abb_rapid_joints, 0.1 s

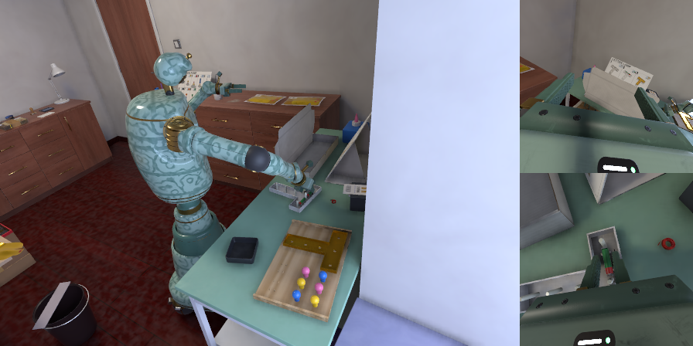R joints 85 46 -121 88 57 -19 -135, 568 -241 42, 52 33 -79, 53 -85 -1, 23. L joints -9 49 41 123 -98 52 -37, 463 409 396, 89 -44 -7, -44 -90 7, 110. Torso joints 350. Base. Camera 81 -1339 882, 20 83 -52, 95 -30 -13
T_ROB_R: MoveAbsJ [85.1,46.5,-120.5,87.6,56.5,-19.0,-134.6], vmax, fine, tool0;
T_ROB_R: g_MoveTo 22.6;
T_ROB_L: MoveAbsJ [-9.0,48.7,40.5,122.7,-98.2,51.9,-36.7], vmax, fine, tool0;
T_ROB_L: g_MoveTo 110.0;
Set_torso [349.9];
Set_base [0.0,0.0,0.0];

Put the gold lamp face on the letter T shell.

T_ROB_R: MoveAbsJ [85.8,54.0,-116.0,96.1,53.3,-28.2,-125.5], vmax, fine, tool0;
T_ROB_R: g_MoveTo 62.6;
Set_base [0.0,-0.1,0.0];
